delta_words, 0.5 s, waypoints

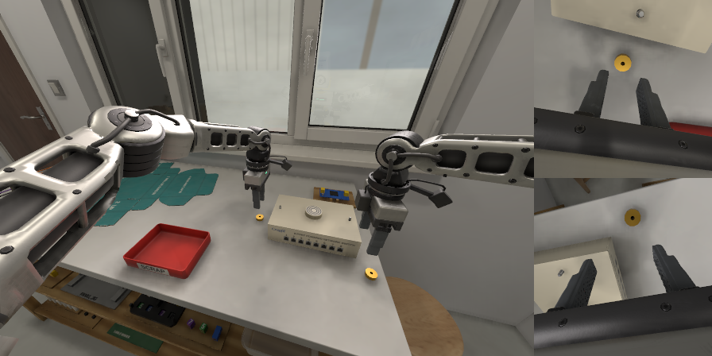R 237 316 301, 1 100 0, -24 0 -97, 70. L -26 346 480, 0 100 0, -27 0 -96, 36. Base. Camera 427, 0 48 88, 100 0 0

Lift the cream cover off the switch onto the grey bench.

R left 32 down 1 away 45 tipaway 1 cw 62 L left 2 up 10 away 1 tipnear 2 tipright 6 B500500500
